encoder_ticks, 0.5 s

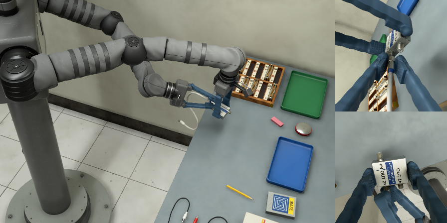R joints 90 -17 103 34 48 103 -3, 718 -219 925, -3 3 -100, -72 -70 0, 54. L joints 64 -1 -93 72 7 -69 -145, 700 -179 918, 92 -28 -27, -32 -16 -93, 10. Camera 243 -1366 2241, 15 66 -74, 98 -21 2
3073,1853,3218,2437,2598,3215,2018,54,2776,2031,989,2872,2131,1262,396,10

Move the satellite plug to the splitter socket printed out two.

3074,1854,3219,2438,2599,3215,2015,44,2782,2011,901,2832,2012,1221,363,7
